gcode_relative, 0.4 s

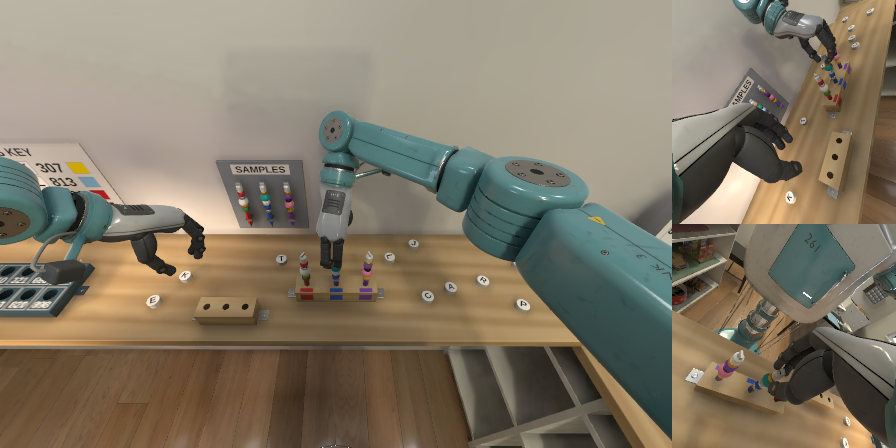R 456 -1 143, 0 0 -100, -96 26 0, 19, tips 15 30 124, 24 64 126, 7 64 126. L 410 264 188, 0 0 -100, -82 58 0, 30, tips 15 -24 125, 24 -69 125, 6 -69 125. Base. Head 0 45. Camera 135 0 548, 71 0 -71, 0 -100 0

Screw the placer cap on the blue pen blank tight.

T1 G91 G1 X0.4 Y0.3 Z0.1 A-0.4 B0.1 C-1.9 S8.7
T1 M100 (thumb) 0.3 3.3 0.0
T1 M100 (index) 0.0 -6.5 -0.3
T1 M100 (middle) 0.0 -6.5 -0.5
T2 G91 G1 X0.0 Y0.0 Z0.0 A0.0 B0.0 C0.0 S30.5
